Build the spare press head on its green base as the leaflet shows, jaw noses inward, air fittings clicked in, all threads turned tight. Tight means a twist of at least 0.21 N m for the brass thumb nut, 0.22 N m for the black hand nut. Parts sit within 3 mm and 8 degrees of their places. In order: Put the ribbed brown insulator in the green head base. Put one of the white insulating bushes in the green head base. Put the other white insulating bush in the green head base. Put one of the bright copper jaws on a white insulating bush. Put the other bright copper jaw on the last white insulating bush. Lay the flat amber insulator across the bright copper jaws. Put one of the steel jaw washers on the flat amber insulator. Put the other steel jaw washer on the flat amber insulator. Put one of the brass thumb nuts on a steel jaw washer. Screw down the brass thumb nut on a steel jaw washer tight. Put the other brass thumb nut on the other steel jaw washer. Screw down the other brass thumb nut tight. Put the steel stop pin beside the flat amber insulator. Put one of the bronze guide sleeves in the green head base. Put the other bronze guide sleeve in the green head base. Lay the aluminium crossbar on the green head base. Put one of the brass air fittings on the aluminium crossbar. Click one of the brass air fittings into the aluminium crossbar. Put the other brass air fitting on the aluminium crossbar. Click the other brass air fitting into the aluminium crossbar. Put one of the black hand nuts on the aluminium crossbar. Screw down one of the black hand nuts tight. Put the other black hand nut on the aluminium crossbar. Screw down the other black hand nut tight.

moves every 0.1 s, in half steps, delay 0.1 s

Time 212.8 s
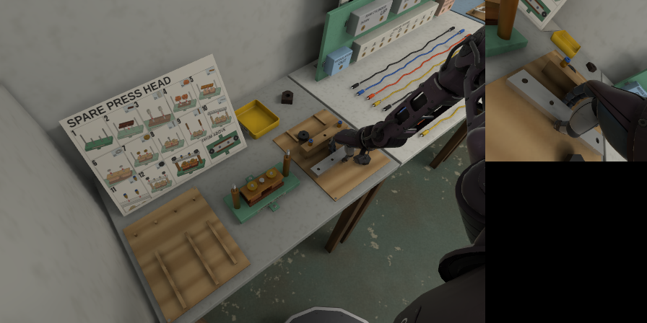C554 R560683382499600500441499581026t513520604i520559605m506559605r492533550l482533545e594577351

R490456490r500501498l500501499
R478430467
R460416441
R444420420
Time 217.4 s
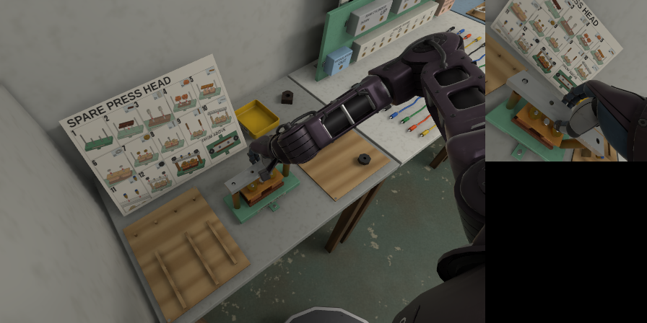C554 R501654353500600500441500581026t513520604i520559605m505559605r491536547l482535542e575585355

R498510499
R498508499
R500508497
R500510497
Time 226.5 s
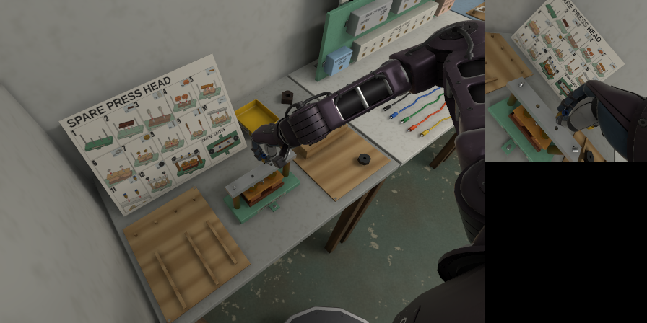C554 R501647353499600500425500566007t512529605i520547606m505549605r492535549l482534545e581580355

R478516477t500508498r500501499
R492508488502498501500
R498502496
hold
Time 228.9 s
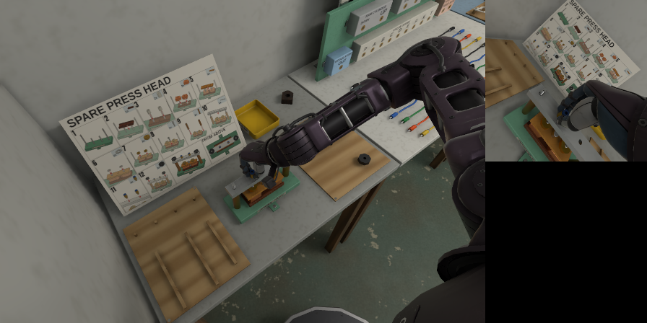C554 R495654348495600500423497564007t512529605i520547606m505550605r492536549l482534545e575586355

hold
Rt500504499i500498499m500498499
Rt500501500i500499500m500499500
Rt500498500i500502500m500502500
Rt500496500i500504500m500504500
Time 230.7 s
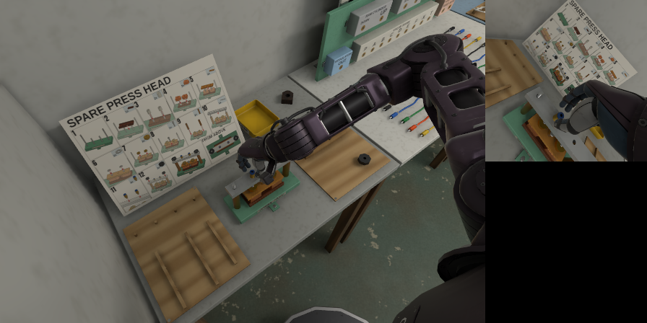C554 R495649348499600500423500564021t512523605i520557606m505556605r492534555l482532549e574585356

hold
R498498499
Rt500507500i500493500m500495500
hold
R500500497t500507499i500493499m500494499
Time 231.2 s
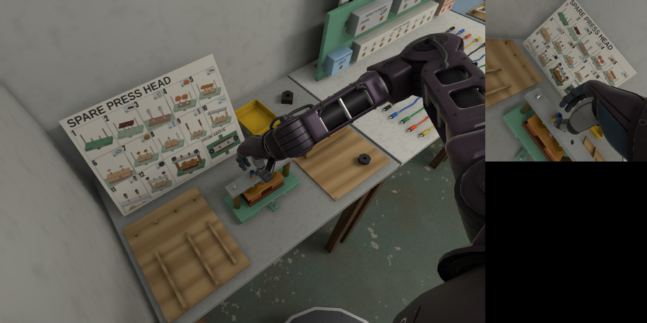C554 R495649348500600499423501564019t512524605i520555606m505555605r492533556l482533550e574585356

Rt500507499i500493499m500494499
Rt500506500i500494500m500495500
Rt500504500i500495500m500496500
Rt500504500i499496500m500496501
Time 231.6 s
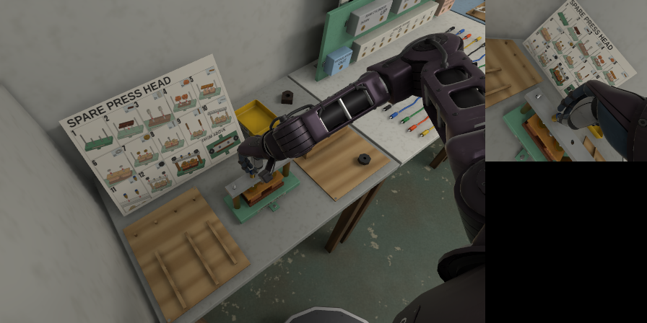C554 R495649348500600499423501564001t513533605i520546606m505548605r492533556l482533550e574585356

Rm500495500
R498500499502500501500t500505498i499497499m500499499
R500504500t501510497i499494498m500497498r500501498l500500498
R500510500t501505498i500497499m500499499r500500498
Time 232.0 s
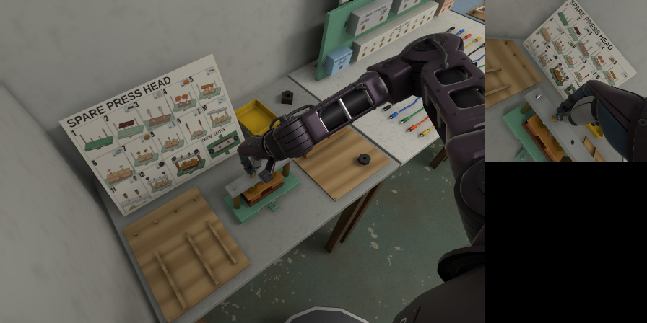C554 R495649348500600500423500564000t512536605i520543606m505544605r492533556l482533550e574585356

R501512498t501505499i499497499r500500497
R500512497t501506498i499496499m500497499r500500498l501500498
R500518497t502513495i498493497m499494497
R501522498t502514494r500500498l501500498
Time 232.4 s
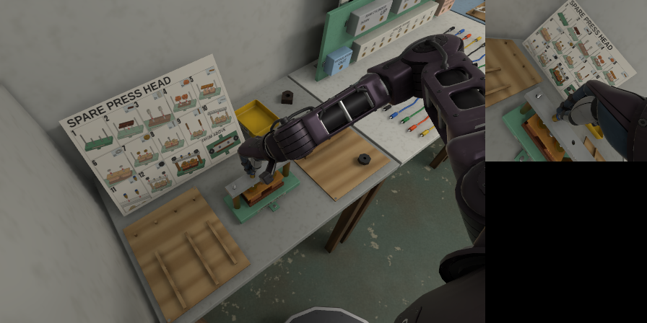C554 R495650348499600500423499564000t512537604i520543606m506544605r492534553l482533548e574585355

R501524498t502513495r500500498
R502526501t502513495i498495498l500500498
Rt502513495r500501498
R502526501l500501499
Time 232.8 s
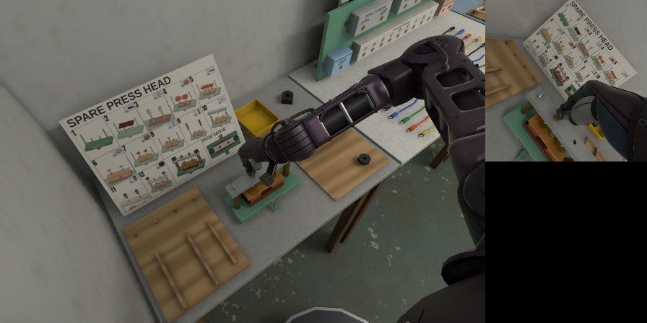C554 R495650348499600501423499564000t512539604i520540605m505544604r492534551l483533546e574585355

Rl500501499
Rt502512495r499501499
R499520502
R499510502
R499502502t502506497i499499499m500498499r500500501l500500501
R499492502t501494500i501507501m501505500r500500503
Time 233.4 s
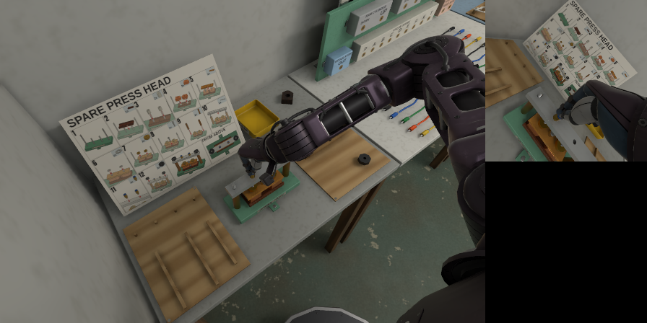C554 R495650348499600500423499564000t512539604i520540605m505544605r491535549l482534544e574585355

R498490499t501485501i500514501m501511501r500499503l500499505
Rt501486501i501513501m500511501
R498496496i500512500r500500502
Rt500495500i500506499m500503500r500500502
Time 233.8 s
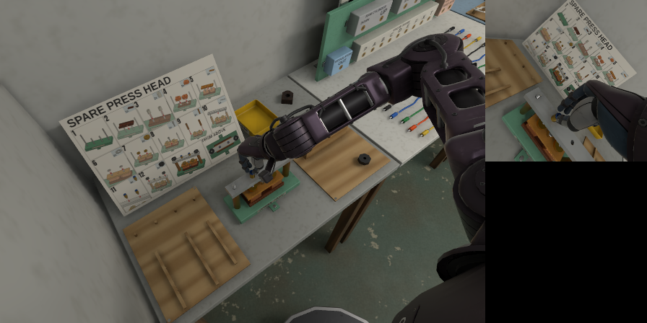C554 R495649348500600500423500564012t512527605i520550606m505553605r491534552l482533548e574585356

hold
Rr500500502l501500501
R500500497
hold
Rr500499501
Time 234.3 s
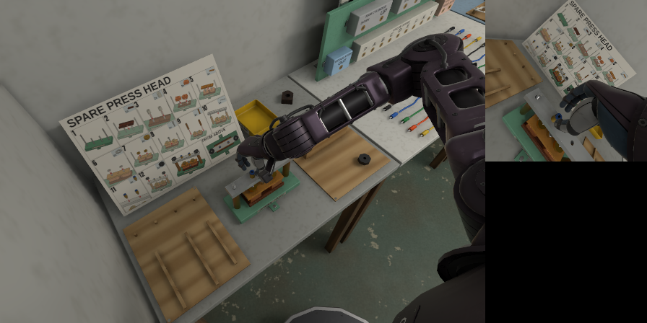C554 R495649348500600500423500564021t513523605i520556605m505556605r492534555l482533550e574585356

R500500497
hold
R500500497
hold
R500500497
hold
R500504497
R500516497
R500522497
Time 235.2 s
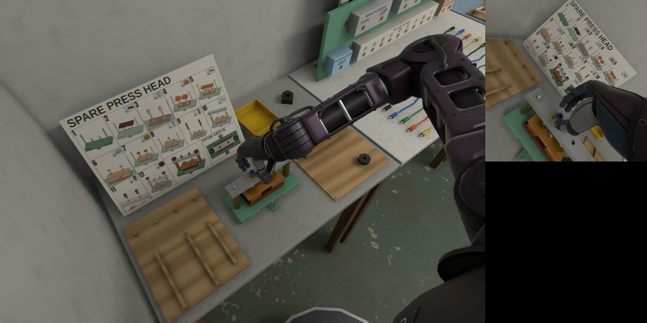C554 R495649348500600500423500564021t513523605i520556605m505556605r492533556l482533550e574585355

R500522497
R500516500
R501510498
R500504497
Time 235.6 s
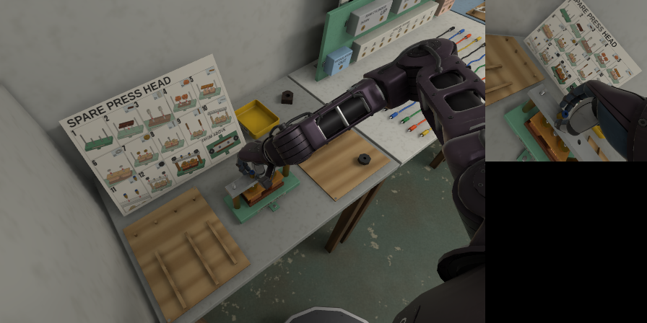C554 R495654348500600500423500564021t513523605i520556605m505556605r492533556l482533550e573587355

hold
hold
Rt500505500i500496500m500495500
Ri500495500
Rt500505500i500495500m500495500
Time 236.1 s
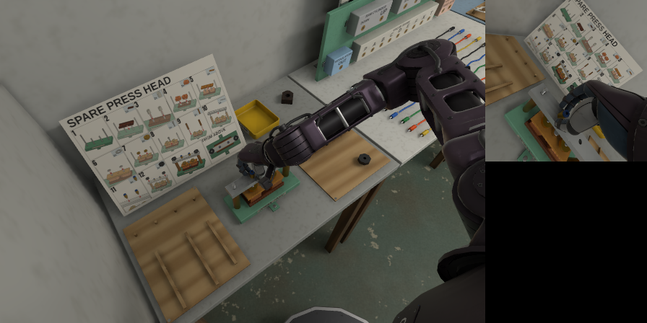C554 R495654348500600500423500564017t513525605i520554605m505554605r492533556l482533550e573587355

Rt500505500i500495500m500494500
Rt500505500i500495500m500500499
Rt500500499i500495500
Rt500500499i500495500
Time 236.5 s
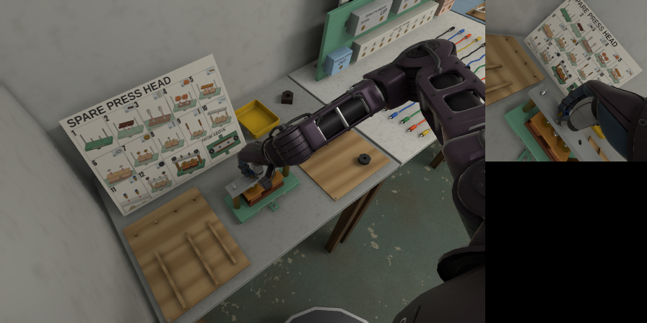C554 R495654348500600500423500564009t513529605i520548605m506552606r492533556l482533550e573587355

Ri500494500m500499500
Rt500505499i499498499m500498499r500500499l500500499
Rt500506499i499499498r500500498l500500498
Rt500506499i499499498m500497499
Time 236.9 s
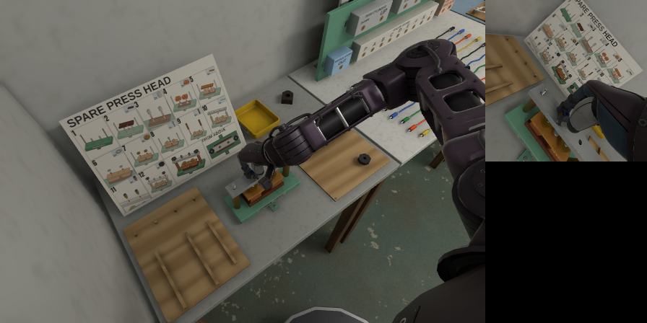C554 R495654348500600500423500564007t513529604i520544606m506552605r492533555l482533550e573587355

R501498498r500500498l500500498
R500494500r500500498l500500498
Rr500501498
hold
